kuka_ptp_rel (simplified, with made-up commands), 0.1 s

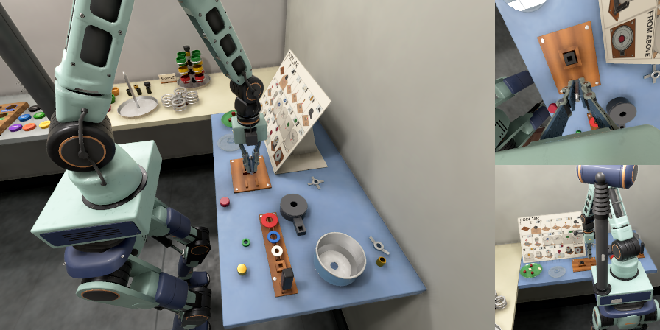R joints -20 28 2 127 -3 25 -66, 380 139 880, 0 -1 -100, 100 2 0, 10. Torso joints 387. Base. Camera 320 -415 1435, 6 71 -70, 99 -14 -5

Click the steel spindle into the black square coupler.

PTP_REL {A1 -2.25, A2 0.52, A3 -0.02, A4 -1.00, A5 0.00, A6 0.46, A7 2.22}
GRIP(0.0)
